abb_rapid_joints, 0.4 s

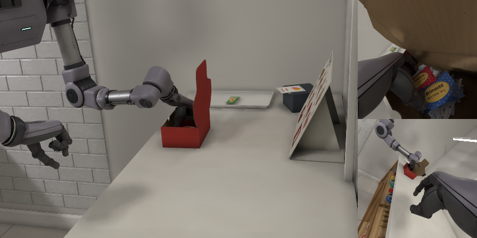R joints 17 24 107 84 -95 -64, 477 -198 161, 13 37 -92, -2 93 37, 13, tips 15 27 124, 22 66 125, 5 44 74, -11 40 66, -27 38 59. L joints 3 1 96 -35 -90 74, 435 380 21, 0 0 -100, -23 -97 0, 35, tips 16 -12 112, 24 -81 114, 5 -44 66, -12 -42 59, -28 -39 53. Torso joints 477. Base. Camera 1304 -820 588, -57 75 -34, 81 58 -8
T_ROB_R: MoveAbsJ [16.8,23.9,106.7,84.1,-95.2,-64.4], vmax, fine, tool0;
T_ROB_R: g_MoveTo 13.0;
T_ROB_R: Set_thumb [14.9,26.9,124.1];
T_ROB_R: Set_index [22.2,66.4,125.2];
T_ROB_R: Set_middle [5.0,43.5,73.9];
T_ROB_R: Set_ring [-11.3,40.0,65.8];
T_ROB_R: Set_little [-27.1,38.0,59.2];
T_ROB_L: MoveAbsJ [3.5,1.2,96.1,-34.7,-89.6,73.6], vmax, fine, tool0;
T_ROB_L: g_MoveTo 35.1;
T_ROB_L: Set_thumb [15.5,-12.2,111.5];
T_ROB_L: Set_index [23.9,-81.1,114.0];
T_ROB_L: Set_middle [5.0,-43.5,66.0];
T_ROB_L: Set_ring [-11.6,-41.8,59.1];
T_ROB_L: Set_little [-27.5,-39.4,53.5];
Set_torso [477.1];
Set_base [0.0,0.0,0.0];

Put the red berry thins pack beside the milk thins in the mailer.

T_ROB_R: MoveAbsJ [16.8,24.0,106.7,84.2,-95.2,-64.3], vmax, fine, tool0;
T_ROB_R: g_MoveTo 13.1;
T_ROB_R: Set_thumb [14.9,27.0,124.1];
T_ROB_R: Set_index [22.4,66.3,125.2];
T_ROB_R: Set_middle [5.0,43.5,74.0];
T_ROB_R: Set_ring [-11.5,40.4,66.0];
T_ROB_R: Set_little [-27.2,38.0,59.3];
T_ROB_L: MoveAbsJ [3.4,1.1,96.4,-34.8,-89.9,73.4], vmax, fine, tool0;
T_ROB_L: g_MoveTo 40.3;
T_ROB_L: Set_thumb [15.9,-6.7,115.4];
T_ROB_L: Set_index [23.6,-81.5,114.4];
T_ROB_L: Set_middle [5.0,-43.5,66.6];
T_ROB_L: Set_ring [-11.5,-41.6,59.2];
T_ROB_L: Set_little [-27.3,-39.5,53.4];
Set_base [-0.1,0.1,0.0];
